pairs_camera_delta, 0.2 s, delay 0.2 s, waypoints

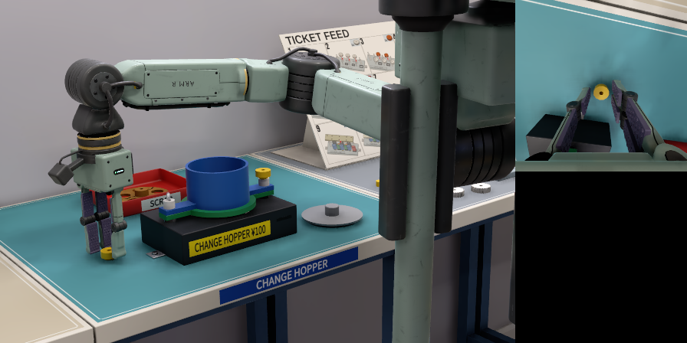R -228 108 1285, 4 96 28, -72 -17 68, 35. Base. Camera 479, -3 -96 -28

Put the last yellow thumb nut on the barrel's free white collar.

position x=+0 y=+5 z=+2 rotation rx=+0.1 ry=+0.2 rz=+0.1 grip=-35 | base forward=+0 left=+0 turn_left=+0.0
